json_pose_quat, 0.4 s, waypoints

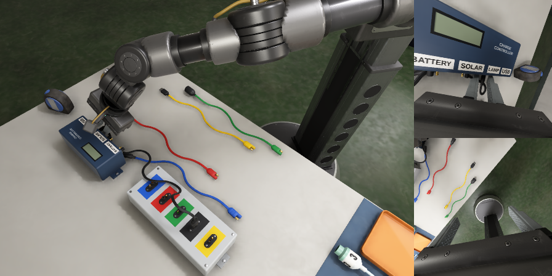R 458 4 337, 0 0 -100, 0 -100 0, 110. L 796 172 45, 41 -25 -88, 52 -72 45, 18. Camera 648 705 660, -16 -58 -80, -98 22 3
{"right": {"position": [0.458, 0.004, 0.337], "rotation": [0.000, 1.000, 0.000, -0.001], "gripper": 0.110}, "left": {"position": [0.796, 0.172, 0.045], "rotation": [0.192, 0.915, 0.318, 0.160], "gripper": 0.018}}

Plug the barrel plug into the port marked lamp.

{"right": {"position": [0.457, 0.004, 0.337]}, "left": {"position": [0.747, 0.195, 0.074], "rotation": [0.118, 0.919, 0.310, 0.211], "gripper": 0.006}}
